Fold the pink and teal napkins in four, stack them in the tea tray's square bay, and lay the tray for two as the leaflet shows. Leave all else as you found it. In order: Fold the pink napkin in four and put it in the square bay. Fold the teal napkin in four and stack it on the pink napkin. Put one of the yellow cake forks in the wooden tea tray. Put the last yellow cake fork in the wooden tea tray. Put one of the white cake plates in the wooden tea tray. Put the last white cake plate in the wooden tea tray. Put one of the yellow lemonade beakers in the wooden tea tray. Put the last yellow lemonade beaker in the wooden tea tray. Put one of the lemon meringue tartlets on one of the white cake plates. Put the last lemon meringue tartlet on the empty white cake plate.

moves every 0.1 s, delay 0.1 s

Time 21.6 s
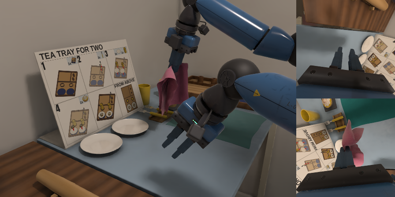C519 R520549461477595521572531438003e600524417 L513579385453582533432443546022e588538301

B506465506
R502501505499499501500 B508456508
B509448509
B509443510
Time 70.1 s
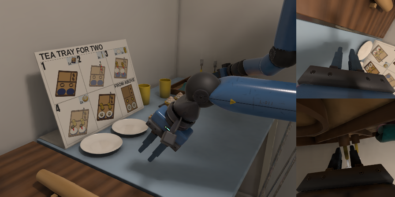C519 R592589599460539583410500457026e619537476 L499589396450582526427443538022e605535357

hold
hold
R504490489
R507480478499500500500
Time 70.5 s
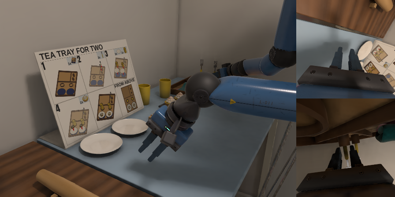C519 R593588599460539583410500457026e619537476 L499589396450582526427443538022e605535357

R496477468498499498500
R479479463496497496500
R464488464493495493500
R456496468490493490500
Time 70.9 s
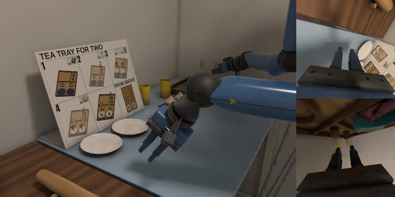C519 R588579585460545580411502454026e620538461 L499589396449582526427443538022e605535357

R454501467488492489500
R456502463488492488500
R460501456488491488500
R465500450487491489500
